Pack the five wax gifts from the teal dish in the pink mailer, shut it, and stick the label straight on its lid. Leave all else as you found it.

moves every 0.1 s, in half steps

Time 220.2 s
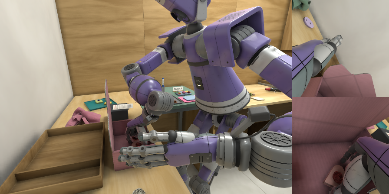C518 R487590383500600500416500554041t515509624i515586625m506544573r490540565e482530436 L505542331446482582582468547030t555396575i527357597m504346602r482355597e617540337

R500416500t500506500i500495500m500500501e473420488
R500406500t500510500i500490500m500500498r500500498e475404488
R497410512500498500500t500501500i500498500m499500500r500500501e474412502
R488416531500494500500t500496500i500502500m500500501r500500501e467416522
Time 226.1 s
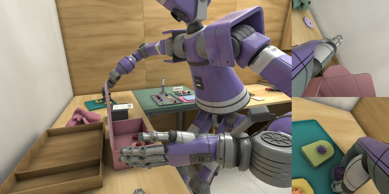C518 R416592538500600500417500556019t515523624i515570625m506544572r490540564e496503545 L505542331446482582582468547030t555396575i527357597m504346602r482355597e617540337

Rm500500497r500500497
Rt501511498m500500497r500500497
hold
Rm500500497r500500497
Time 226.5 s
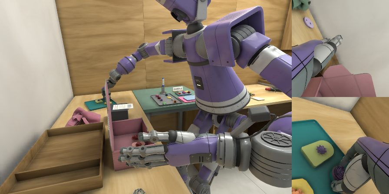C518 R416592538499600500417499556019t515523624i515570625m506544569r490540561e496503545 L505542331446482582582468547030t555396575i527357597m504346602r482355597e617540337

R502498500
R502468500m500500497r500501497
R500430498
R503408488500498500500m500500497r500501498
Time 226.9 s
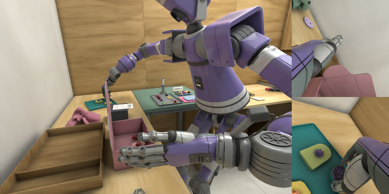C518 R416586538500600500417500556019t515523624i515570625m506544565r490541557e500502548 L505542331446482582582468547030t555396575i527357597m504346602r482355597e617540337

R508412472500496500500
R515432443500494500500
R523456417500494498500m500501499r500502499
R526474395500492498500
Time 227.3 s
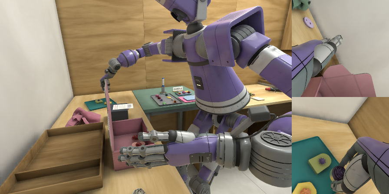C518 R419571528500600500415500553019t515523624i515570625m506544563r490542556e504501550 L505542331446482582582468547030t555396575i527357597m504346602r482355597e617540337

R529486390500492500500
R529492386498490500500
R529492390498490500500
R531492388500490498500
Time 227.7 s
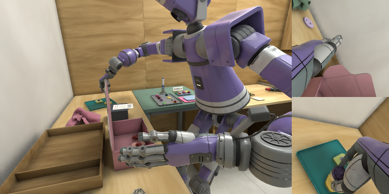C518 R425569505499600500412500548019t515523624i515570625m506545563r490543556e498500546 L505542331446482582582468547030t555396575i527357597m504346602r482355597e617540337

R531492388500490498500e444490465
R529492388500490500500
R527490391500492500500
R531492390500492498500
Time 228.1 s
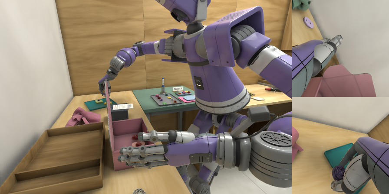C518 R431567482499600500409499542019t515523624i515570625m506545563r490543556e486499538 L505542331446482582582468547030t555396575i527357597m504346602r482355597e617540337

R531492388500490498500e436488434
R535492392500492500500e438488426
R541492392498492500500e443492420
R552494397498494498500e447492415
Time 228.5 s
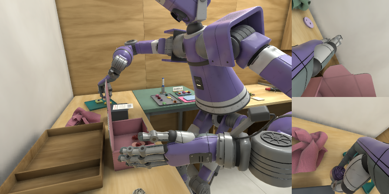C518 R438565460500600500407500537019t515523624i515570625m506545563r490543556e473497523 L505542331446482582582468547030t555396575i527357597m504346602r482355597e617540337

R560494401500494498500
R570496410500494500500
R575498416500494500500
R581500423e470506406
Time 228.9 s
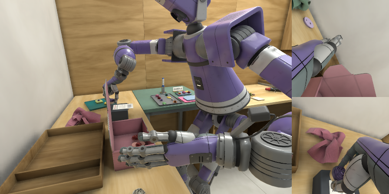C518 R452564441500600500405500533019t515523624i515570625m506545563r490543556e464497504 L505542331446482582582468547030t555396575i527357597m504346602r482355597e617540337

R583500423e474504392
R579500417500504500500e482488373
R568502410500508498500e492472361
R548502401500512498500e504474362
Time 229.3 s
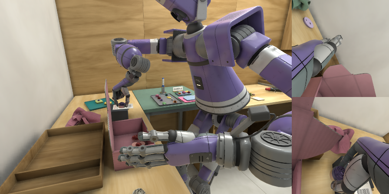C518 R468564424500600500406500535019t515523624i515570625m506545563r490543556e461495479 L505542331446482582582468547030t555396575i527357597m504346602r482355597e617540337

R532504394500514498500e518476365
R519502387500516500500e528488371
R511502386498520500500e533506388
R509504384498522500500e541522390
